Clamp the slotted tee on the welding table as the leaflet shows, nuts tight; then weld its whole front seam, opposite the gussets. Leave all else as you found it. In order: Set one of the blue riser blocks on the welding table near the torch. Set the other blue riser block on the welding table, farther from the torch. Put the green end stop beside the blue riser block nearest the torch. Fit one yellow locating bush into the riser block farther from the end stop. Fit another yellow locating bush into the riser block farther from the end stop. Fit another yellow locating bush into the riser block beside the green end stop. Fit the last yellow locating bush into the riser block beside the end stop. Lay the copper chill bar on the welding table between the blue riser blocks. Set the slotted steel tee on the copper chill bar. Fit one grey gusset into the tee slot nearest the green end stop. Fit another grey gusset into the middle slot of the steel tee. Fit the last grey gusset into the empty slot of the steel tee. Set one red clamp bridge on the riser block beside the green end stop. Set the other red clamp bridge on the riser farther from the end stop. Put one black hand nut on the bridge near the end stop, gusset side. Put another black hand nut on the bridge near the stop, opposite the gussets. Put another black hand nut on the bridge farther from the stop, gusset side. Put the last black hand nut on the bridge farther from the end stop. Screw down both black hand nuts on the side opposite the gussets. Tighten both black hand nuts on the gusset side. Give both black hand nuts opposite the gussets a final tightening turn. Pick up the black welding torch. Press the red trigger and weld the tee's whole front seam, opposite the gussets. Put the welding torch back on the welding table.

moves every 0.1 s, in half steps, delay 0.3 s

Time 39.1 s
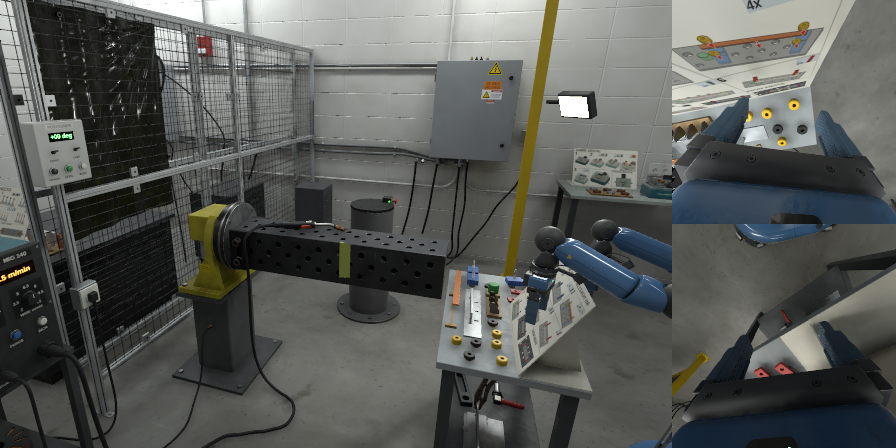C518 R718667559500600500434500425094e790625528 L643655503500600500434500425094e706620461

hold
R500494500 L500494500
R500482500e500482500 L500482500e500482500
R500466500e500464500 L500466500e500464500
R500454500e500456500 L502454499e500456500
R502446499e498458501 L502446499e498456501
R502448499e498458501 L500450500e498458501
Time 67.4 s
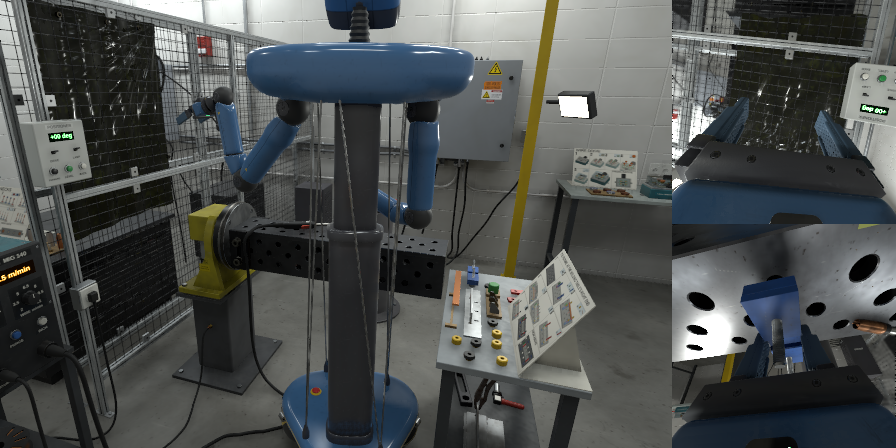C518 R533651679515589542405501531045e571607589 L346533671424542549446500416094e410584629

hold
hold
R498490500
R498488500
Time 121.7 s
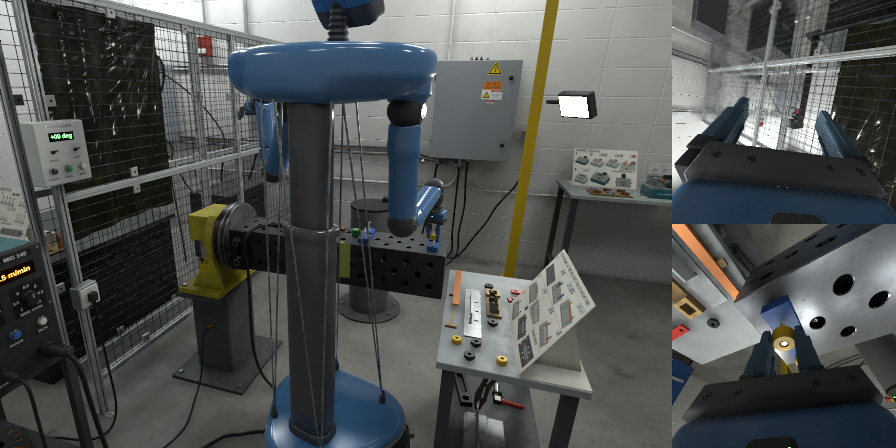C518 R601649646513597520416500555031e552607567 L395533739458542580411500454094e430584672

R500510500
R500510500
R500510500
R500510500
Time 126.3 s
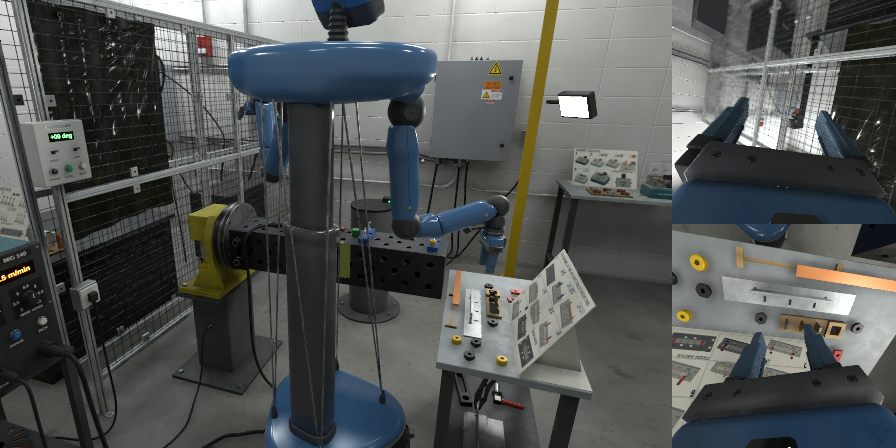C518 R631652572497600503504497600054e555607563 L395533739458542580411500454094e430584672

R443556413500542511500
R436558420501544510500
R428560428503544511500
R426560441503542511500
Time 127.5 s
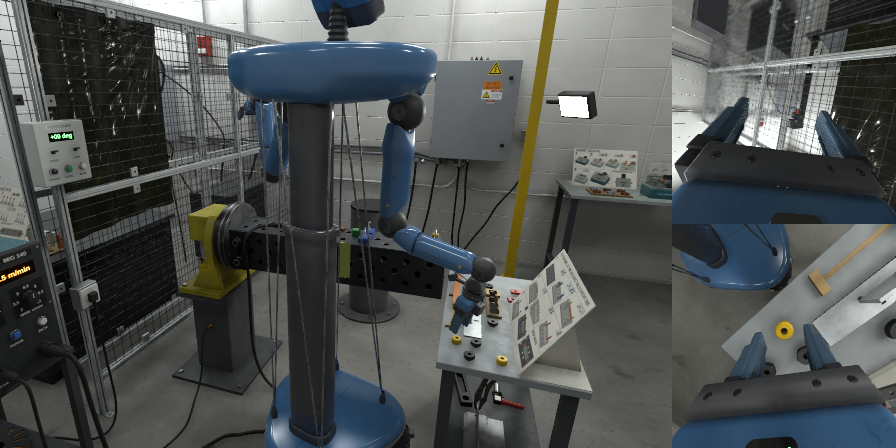C518 R598685533484597518574500567054e544606566 L395533739458542580411500454094e430584672

R501520499
R500538497
R500544497499502501500
R500542500
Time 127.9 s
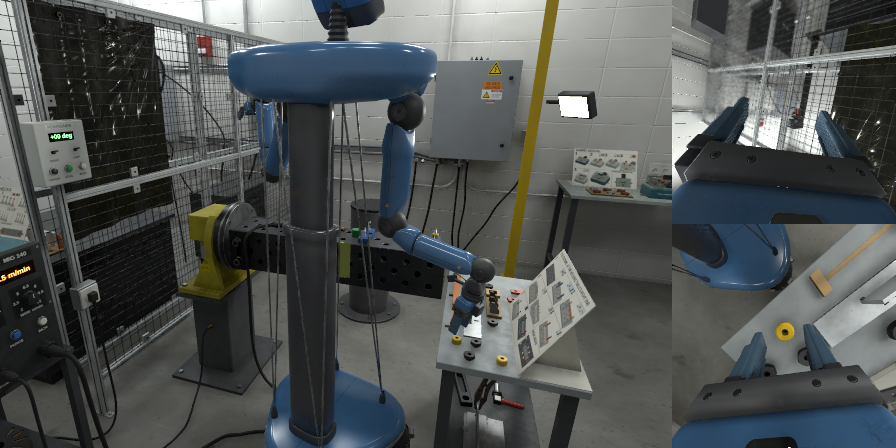C518 R598686533484597518574500567054e544606566 L395533739458542580411500454094e430584672

R500532500500500500500
R500522500
R500512500
hold
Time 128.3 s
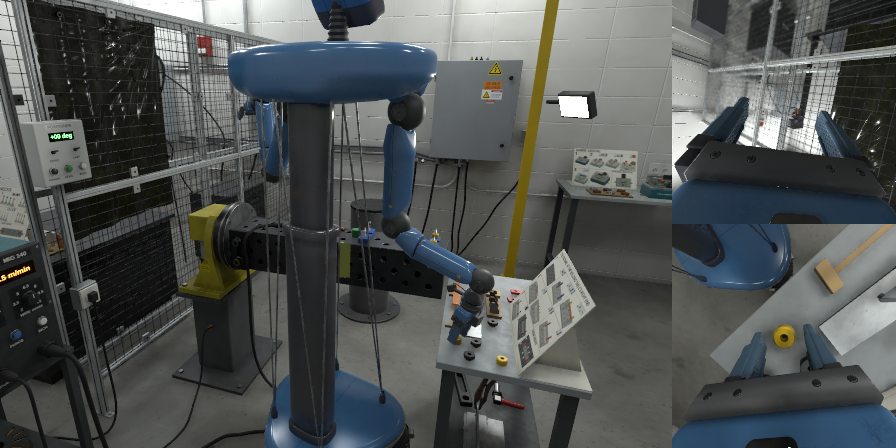C518 R598695532483597518575501566054e547607564 L395533739458542580411500454094e430584672

hold
R500500500500500500460
R500500500500500500460
R500498500500500500460
hold
R500500500500500500460
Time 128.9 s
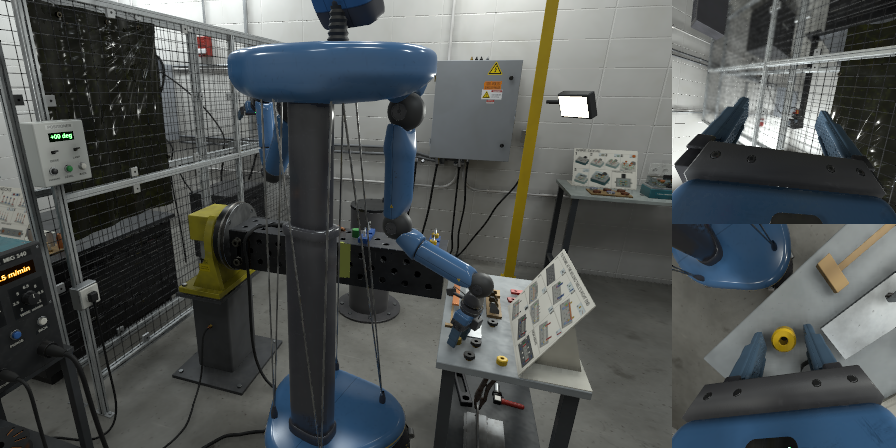C518 R598698532483597518575500567054e548607563 L394533739458542580411500454094e430584672

hold
hold
hold
hold
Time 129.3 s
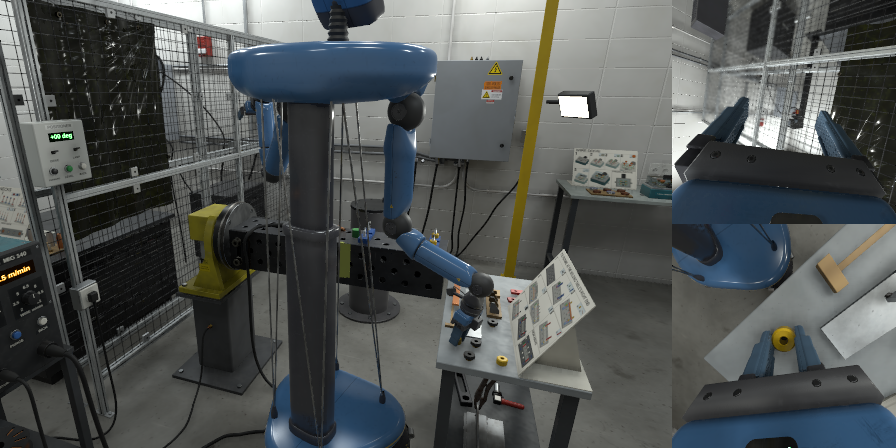C518 R598697532483597518575500567031e548607563 L394533739458542580411500454094e430584672

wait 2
R493474507
R491444517500498500500
R501426535500492497500
R516418551499488496500
R546418550499484493500
R571420545499484490500
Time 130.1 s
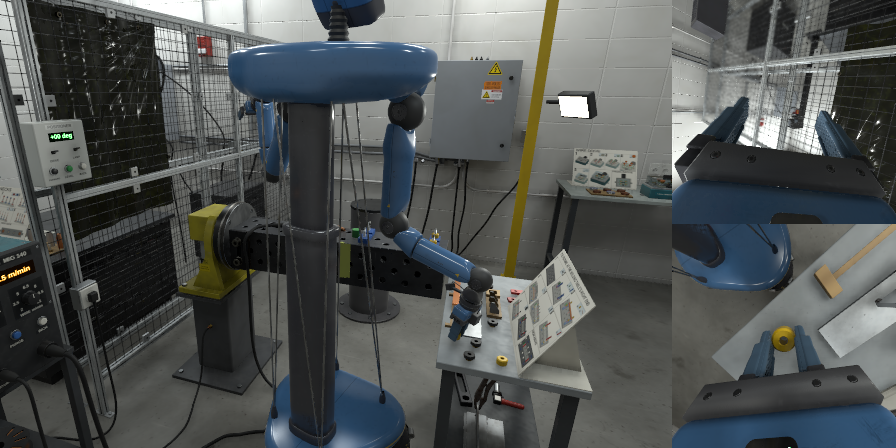C518 R597692534484597517574500567031e544606565 L395532739458542580411500454094e430584672

R573424555500482492500
R555432572500480494500
R531440592501478499500
R507448608504474504500
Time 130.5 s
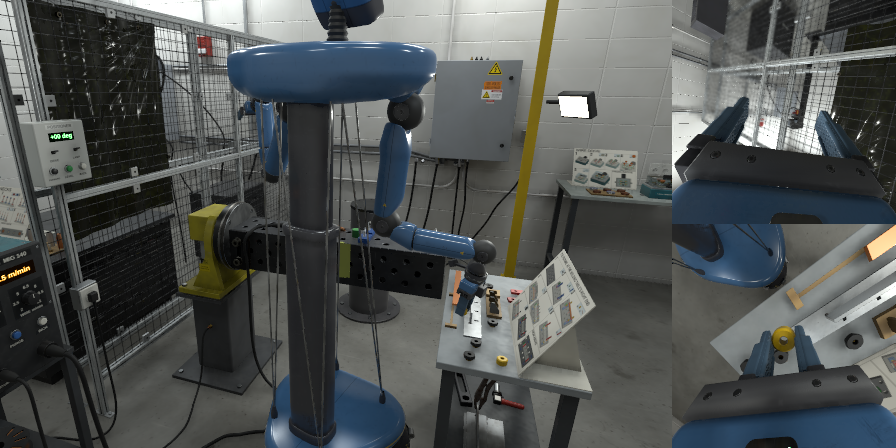C518 R605674544487598514566498575031e540606566 L394533739458542580411500454094e430584672

R487456613504472507500
R478464613504474507500
R490466613506474500500
R510464613506476494500
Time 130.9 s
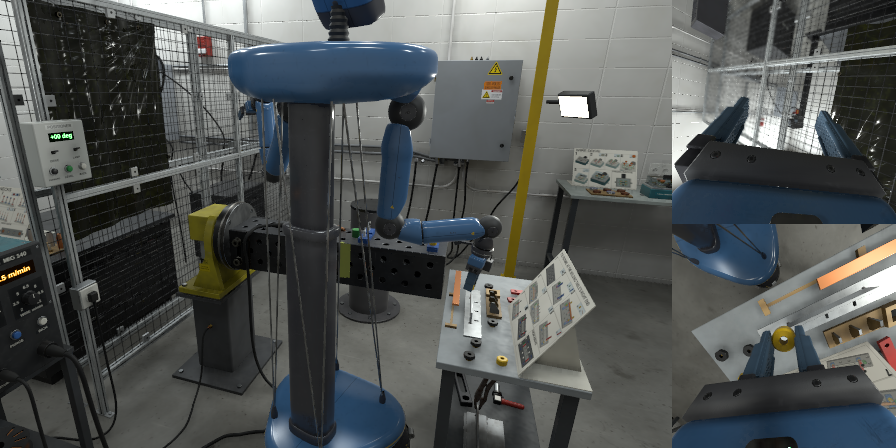C518 R613662560487598512555498584031e541606562 L395532739458542580411500454094e430584672

R515464613507478493500
R512464616509478492500
R504464619509478492500
R494464620509478494500
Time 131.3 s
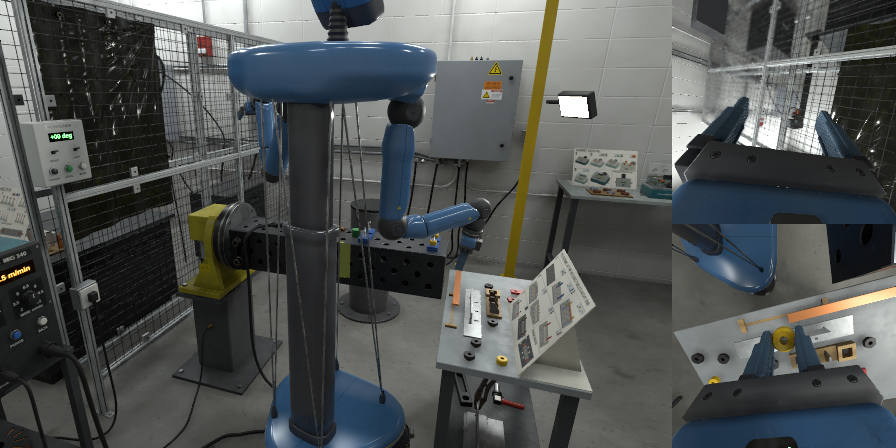C518 R611653588483598510535496594031e545607561 L394533739458542580411500454094e430584672

R483464617509480494500
R474466617510480496500
R466468614509480497500
R457468611507480499500
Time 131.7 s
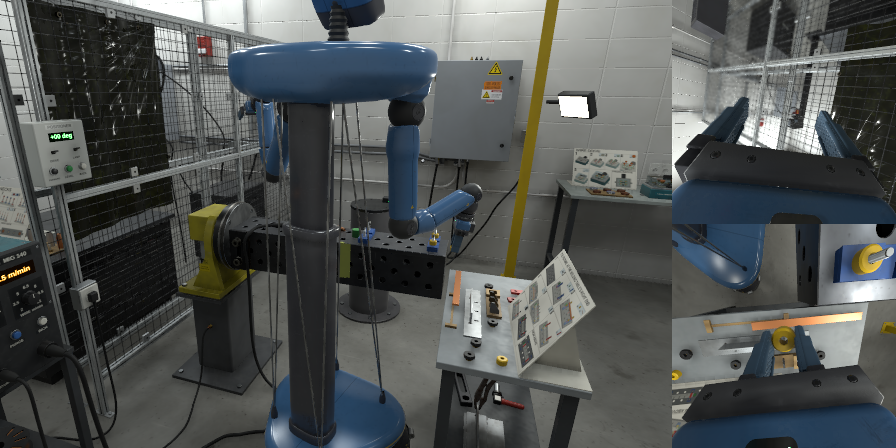C518 R612646613487598512518490598031e554607565 L395533739458542580411500454094e430584672

R449470608507482502500
R440470605506482503500
R433472601504480501500
R426472596504480501500
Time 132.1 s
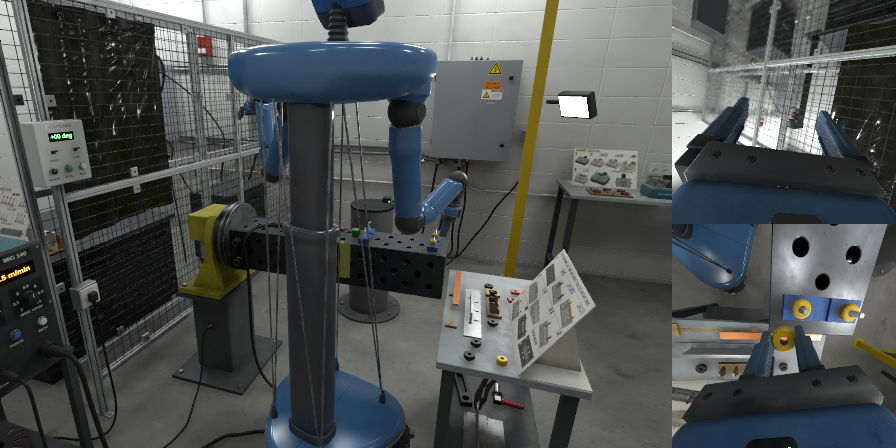C518 R604639638487598515503485599031e560605573 L395533739458542580411500454094e430584672

R421474591503482503500
R415474585501482504500
R408476581500482506500
R404478576499482504500
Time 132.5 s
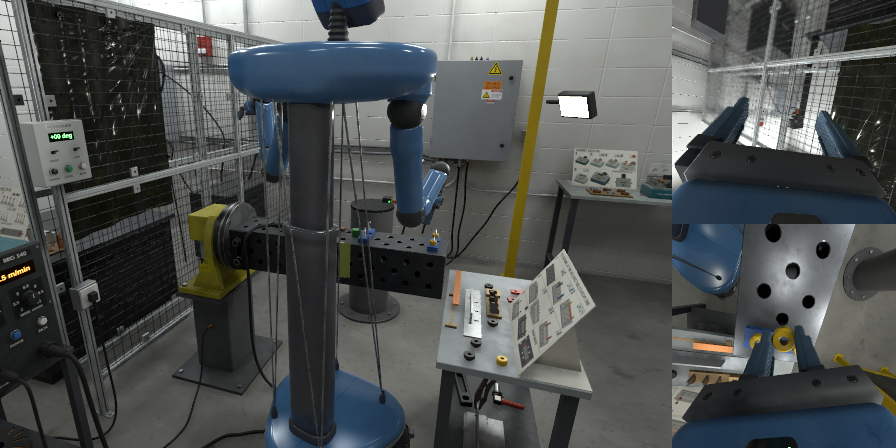C518 R590633660484597516489483598031e562603585 L395533739458542580411500454094e430584672

R400482569496482504500
R396486562493480504500
R392494552490480504500
R390504542486480503500
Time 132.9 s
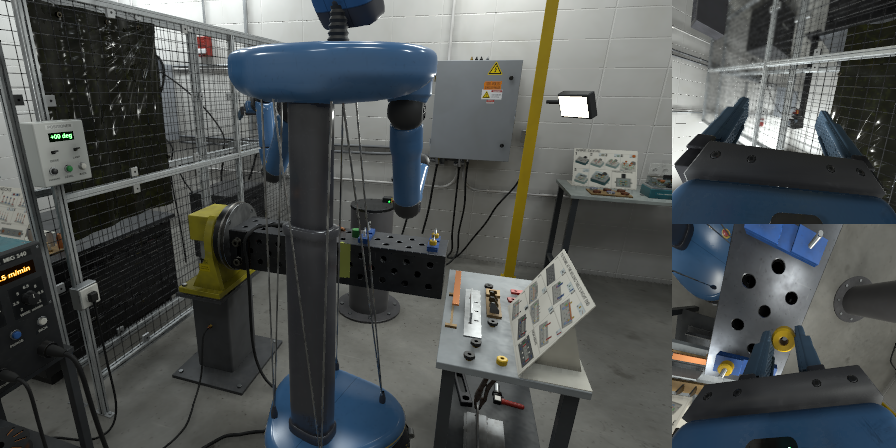C518 R571629677480597512477483596031e560598598 L395533739458542580411500454094e430584672

R402526525482480501500
R422548512480484500500
R456558504487490498500
R484552501
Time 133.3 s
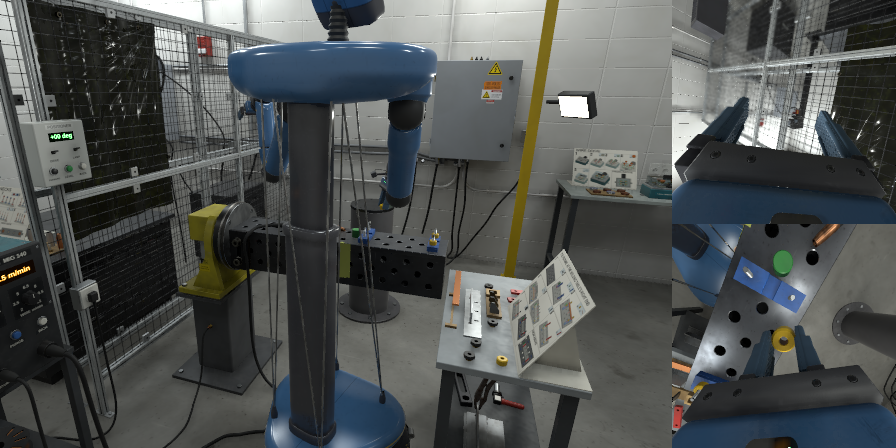C518 R551628688477597503465489593031e554592612 L395533739458542580411500454094e430584672

R499530501
hold
hold
hold
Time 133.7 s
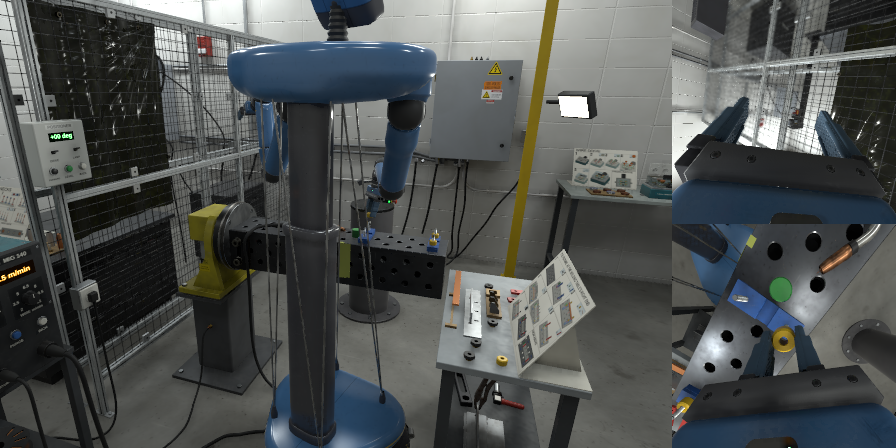C518 R536639691478597489455500589031e549588617 L394533740458542580411500454094e430584672

hold
hold
R499500499
R497502497499498499500
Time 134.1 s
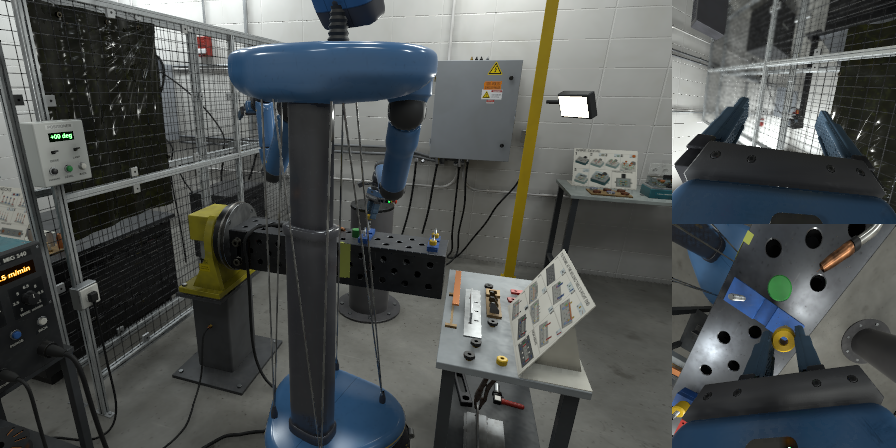C518 R537641691478597489455500589031e549588617 L395533739458542580411500454094e430584672

R497504497
R497506500
R499510499
R500510500
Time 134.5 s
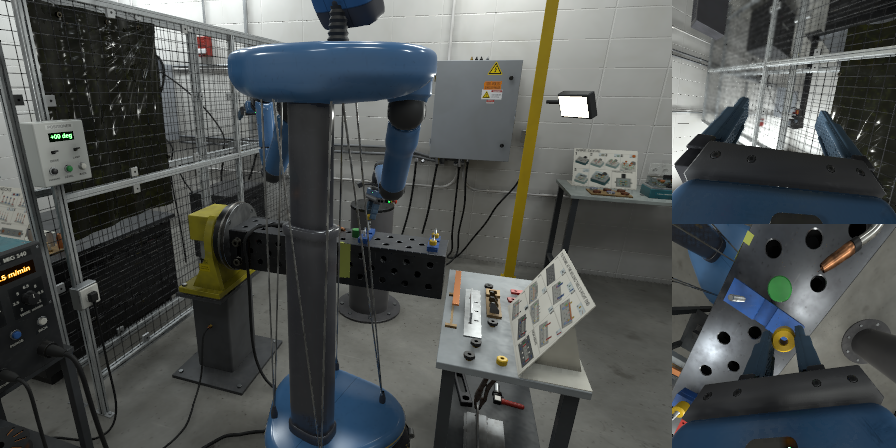C518 R536641691478597489455500589031e549588617 L395533739458542580411500454094e430584672

R500510500
R500510500
R501510499
R501510499
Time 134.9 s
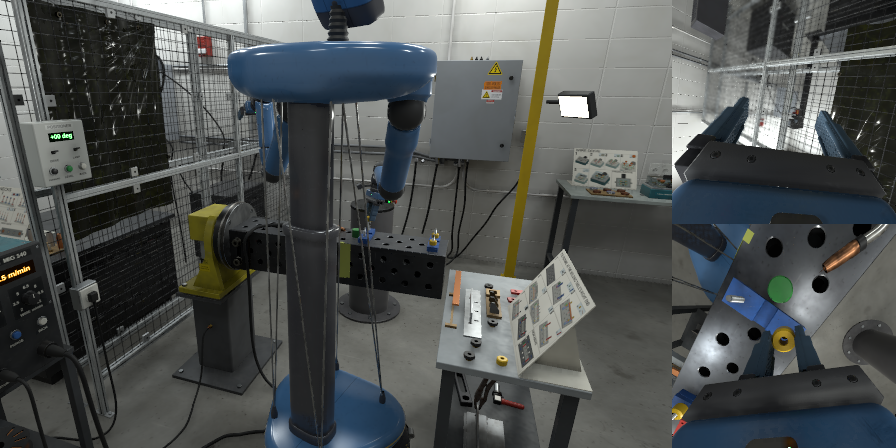C518 R536643690479597488454501589031e549588617 L394533739458542580411500454094e430584672

R500510500
R500510500
R500508500
R500510500
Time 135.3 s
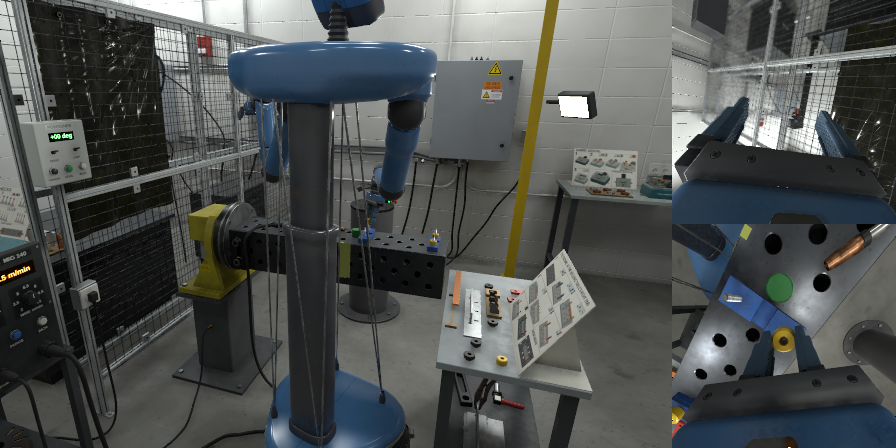C518 R536645690479597488454501589031e549588617 L395533739458542580411500454094e430584672

R500510500
R500510500
R499510499
R499508499
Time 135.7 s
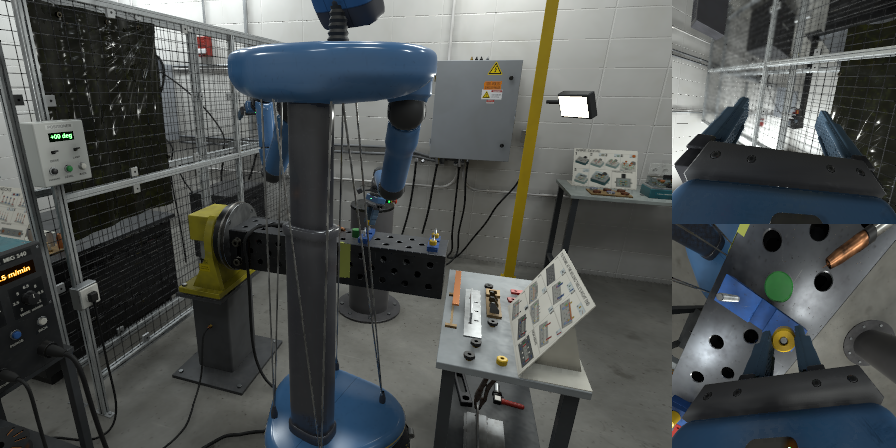C518 R536648690479597488454501589031e549588617 L395533739458542580411500454094e430584672

R500510500
R501510499
R501510499
R500510500
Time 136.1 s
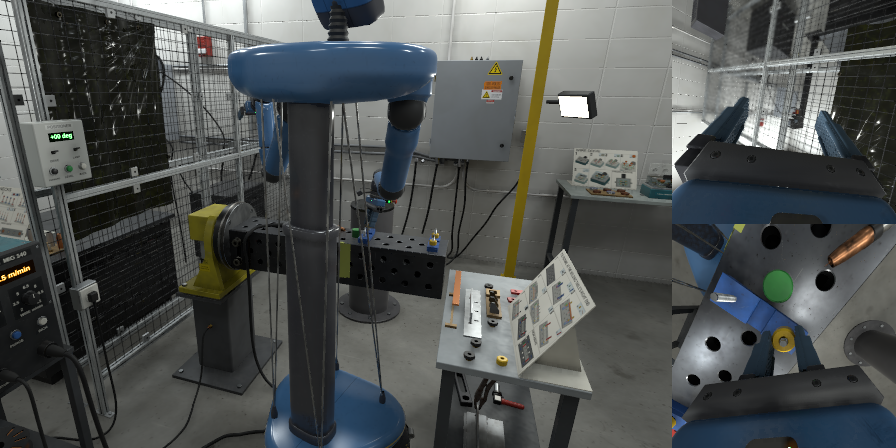C518 R536651690479597488454501589031e549588617 L395533739458542580411500454094e430584672

R500510500
R500510500
R500506500
hold
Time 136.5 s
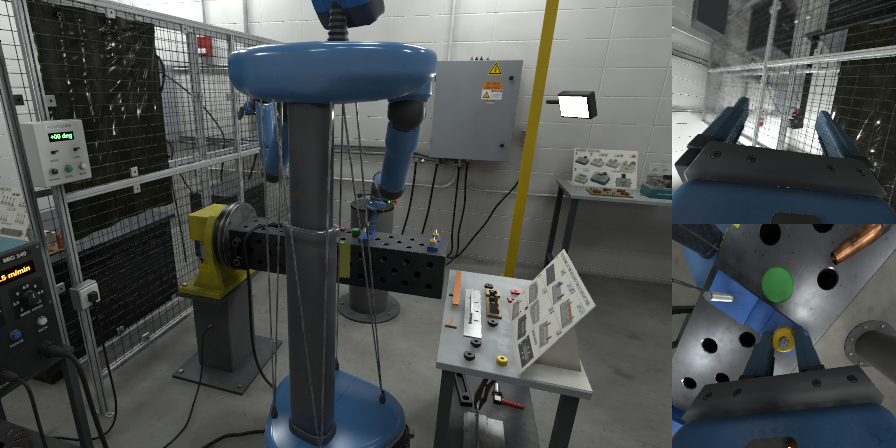C518 R536653690479597488454501589031e549588618 L395533739458542580411500454094e430584672

hold
hold
R500504497500500500512
hold
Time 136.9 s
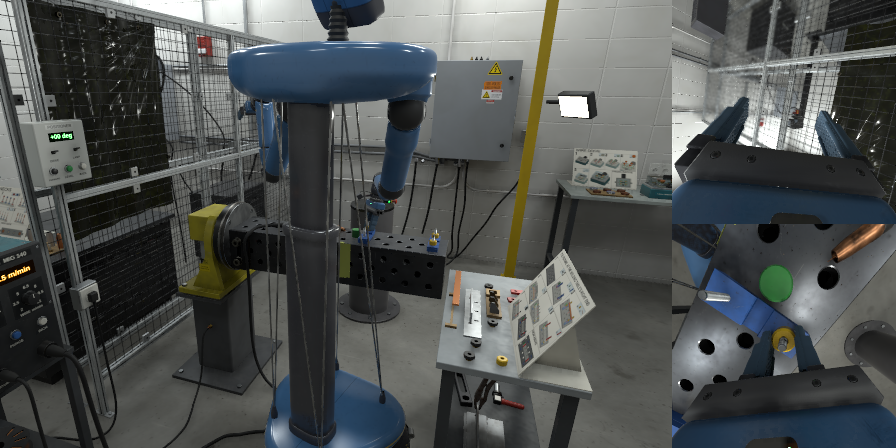C518 R536654691478597488454501589031e549587618 L394533739458542580411500454094e430584672

hold
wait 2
R500500500
R500482500500500500511
R500452500
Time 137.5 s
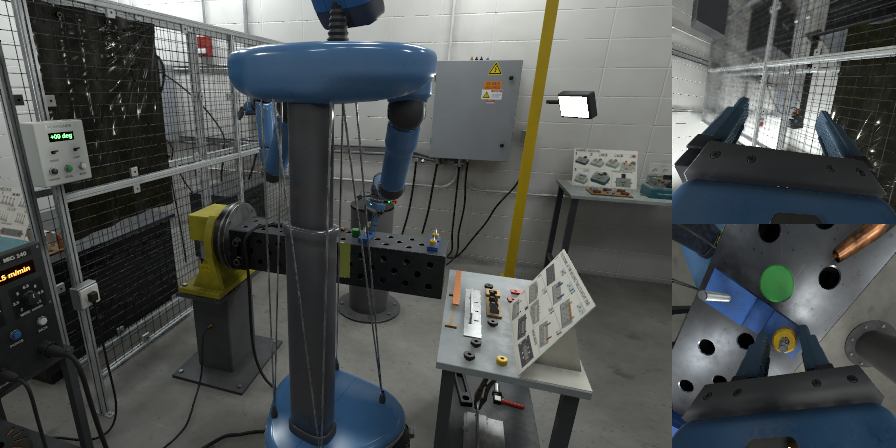C518 R536655690478597488454501589043e549588618 L395533739458542580411500454094e430584672

R514430492503502500500
R539422477503506500500
R567432463504508501500
R590452458510512502500
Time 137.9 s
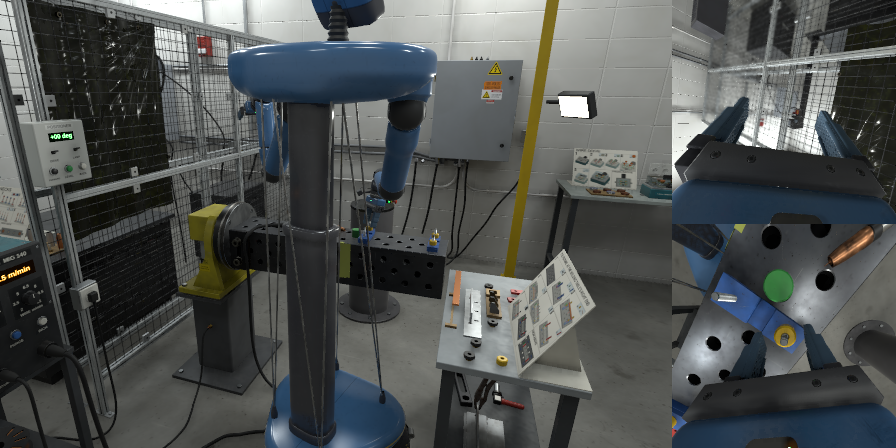C518 R536648690478597489455500589054e549588617 L395533739458542580411500454094e430584672

R605474454513514499500
R610488452513516496500
R608496448513516496500
R604500441510516496500
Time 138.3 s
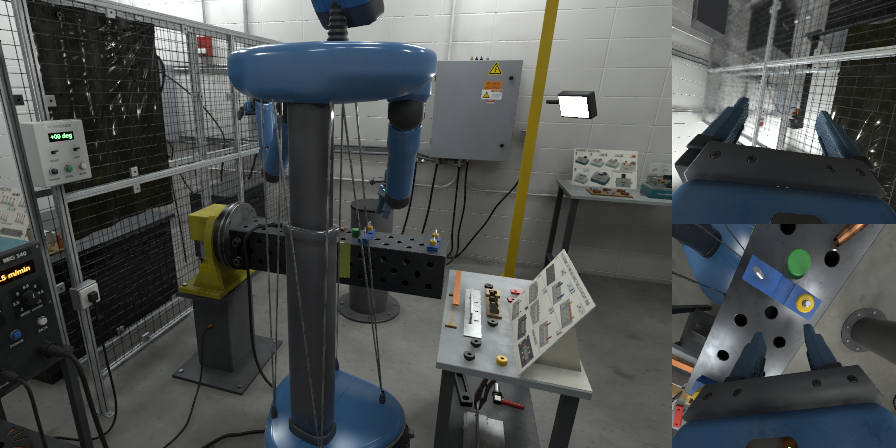C518 R552635682477597497461494592054e554594608 L394533739458542580411500454094e430584672

R600502434509516494500
R597506428507516493500
R593508421504516493500
R588510415502516493500
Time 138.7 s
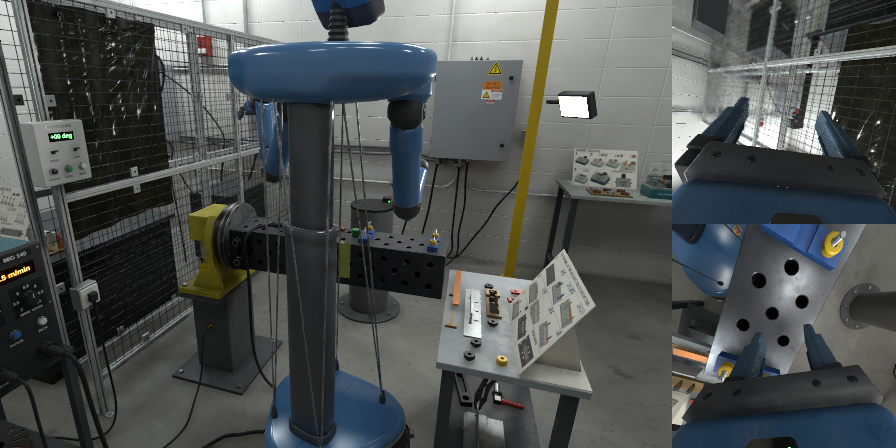C518 R575634671480598509473486595054e560600595 L395533739458542580411500454094e430584672

R581512411500516494500
R576512406500516494500
R569512402499516496500
R561514396497516494500
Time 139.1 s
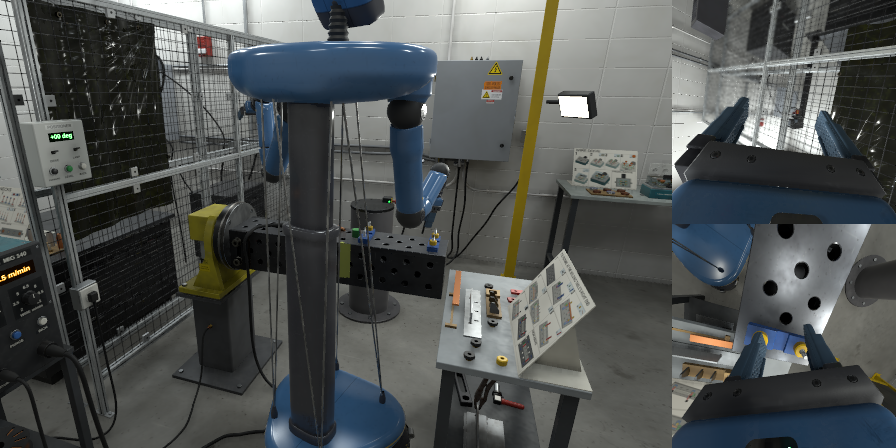C518 R595636653486598514484484597054e562603583 L395533739458542580411500454094e430584672

R558518393497516494500
R557518392499518493500
R555518393500520492500
R551520392499520490500
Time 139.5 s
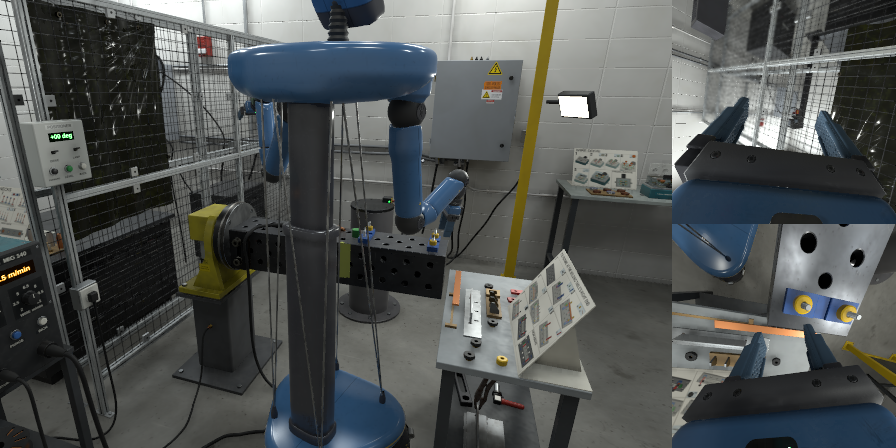C518 R608638634490598515494484598054e559606572 L395533739458542580411500454094e430584672

R547524388497520489500
R543524386497520489500
R536524385497520489500
R529526383495520489500
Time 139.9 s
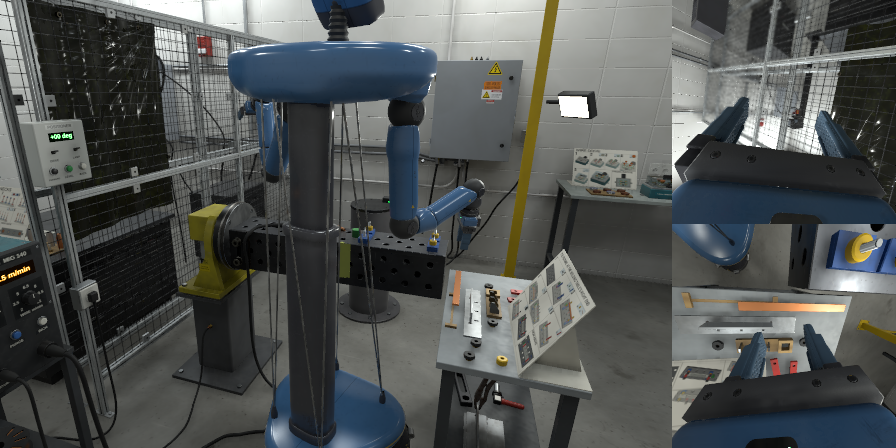C518 R621643608499599516508484598054e554607564 L395533739458542580411500454094e430584672

R522530382492520489500
R516532381493520490500
R515532380492518489500
R515530380489518489500
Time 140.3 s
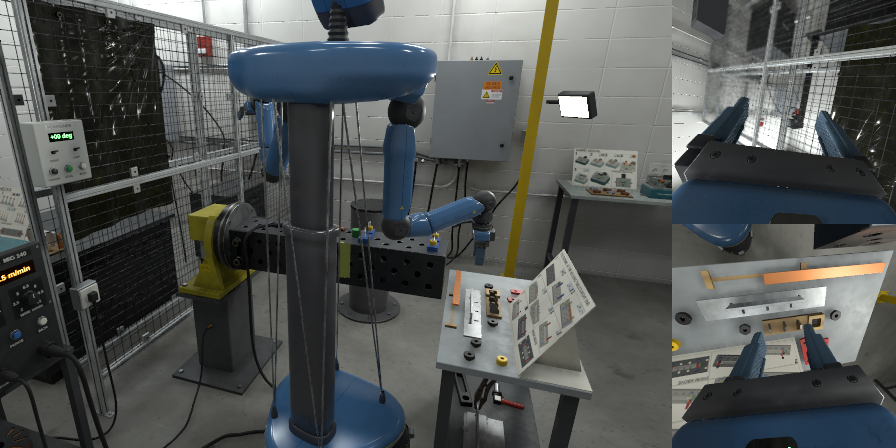C518 R627647586508599515520484597054e546607561 L395533739458542580411500454094e430584672

R512530380487518490500
R505536378489518491500
R490544387489518494500
R473554395490516498500
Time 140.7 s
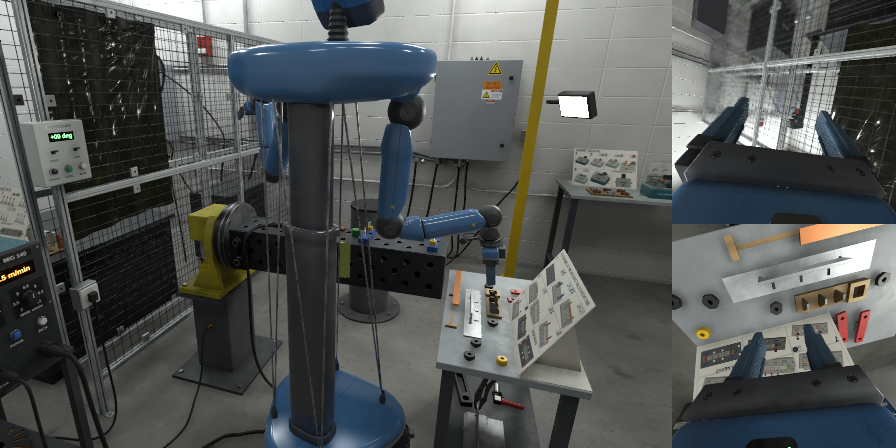C518 R631655557518598507534487593054e542606563 L394533739458542580411500454094e430584672

R466560399489514500500
R472562396489514500500
R482562398489514500500
R490562404489512500500
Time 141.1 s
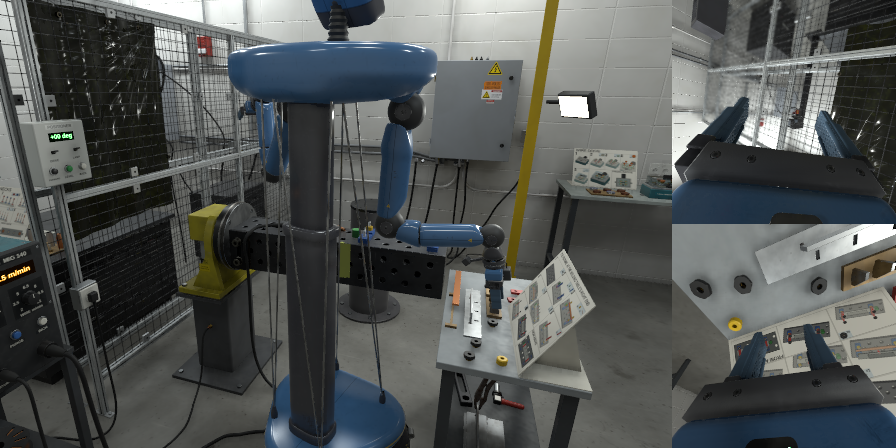C518 R629663536521598499543491590054e542606565 L395533739458542580411500454094e430584672

R498558418492510500500
R507548441494506500500
R510532465496502501500
R506514486
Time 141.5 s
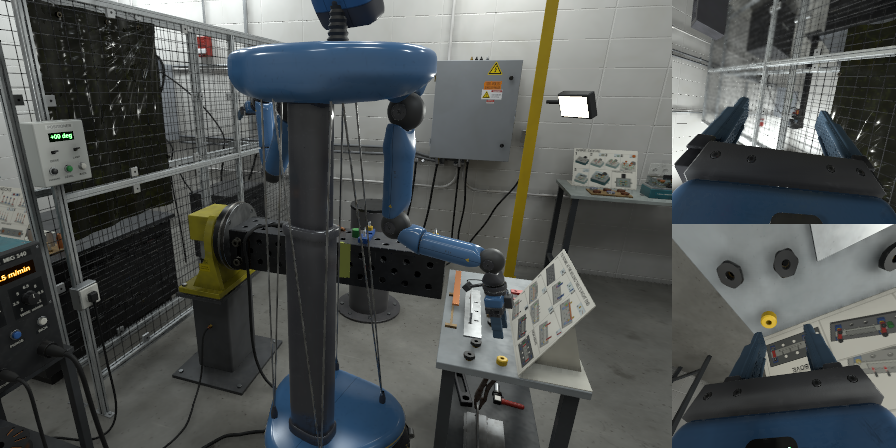C518 R624679512521597489553498585054e546607564 L394533739458542580411500454094e430584672

hold
R497500500
hold
R499512499
